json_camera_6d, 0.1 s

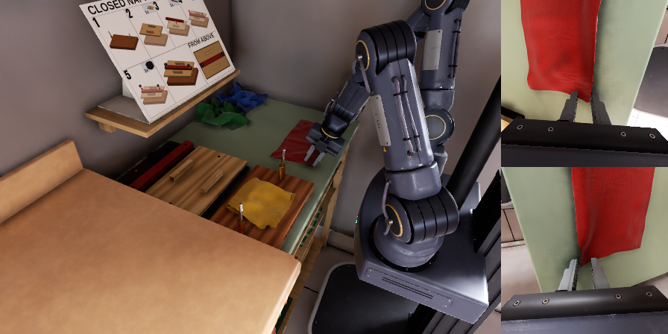R 333 -171 1305, -30 62 73, -84 -54 11, 22. L 204 -24 1109, -32 65 69, 83 54 -12, 22. Base. Camera 680, 1 -79 -61
{"right": {"position": [0.333, -0.171, 1.305], "rotation": [-0.459, 0.578, -0.675, -0.837, -0.536, 0.112], "gripper": 0.022}, "left": {"position": [0.204, -0.024, 1.109], "rotation": [0.451, -0.538, 0.712, 0.834, 0.539, -0.121], "gripper": 0.022}, "base": [0.000, 0.000, 0.000]}

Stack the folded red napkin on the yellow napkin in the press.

{"right": {"position": [0.335, -0.170, 1.305], "rotation": [-0.460, 0.578, -0.674, -0.837, -0.536, 0.111], "gripper": 0.022}, "left": {"position": [0.206, -0.024, 1.108], "rotation": [0.451, -0.538, 0.712, 0.834, 0.539, -0.121], "gripper": 0.022}, "base": [0.000, 0.000, 0.000]}
